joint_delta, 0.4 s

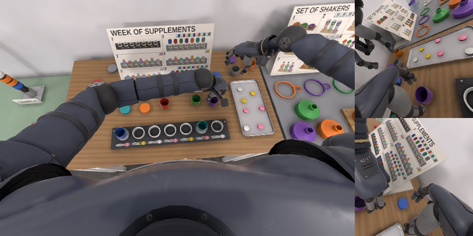R joints 47 68 -62 102 79 -45 -11, 520 -300 152, 0 0 -100, 76 64 0, 59, tips 15 10 125, 24 83 125, 6 84 126, -10 40 66, -21 39 59. L joints 53 -3 -88 80 37 -54 28, 428 -212 72, 0 0 -100, -50 87 0, 59, tips 15 -10 124, 24 -84 126, 6 -83 125, -10 -40 66, -22 -39 60. Torso joints 809. Base. Head -6 69. Camera 106 -6 674, 36 -4 -93, -10 -100 0

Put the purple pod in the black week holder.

R500500500500500500500501t500500500i500500500m500500500r500500500l500500499 L476491476450483550498486t500493500i500507500m500508500r500500499l500500500 B500500500 E500500
